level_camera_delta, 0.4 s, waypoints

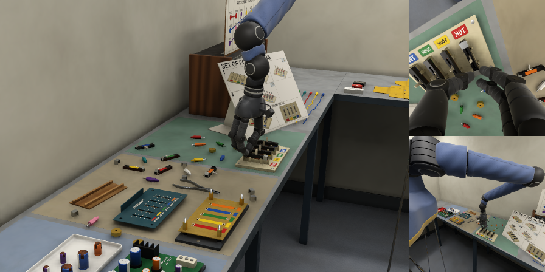R 144 561 1561, -8 99 7, -76 -1 -65, 6, tips 0 -16 177, 15 14 178, -15 10 177. Base. Camera 1465, 1 32 95, 100 -2 0

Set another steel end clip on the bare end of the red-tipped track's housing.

R499507499492500503494t500502500i500497499m500500500 B500500500
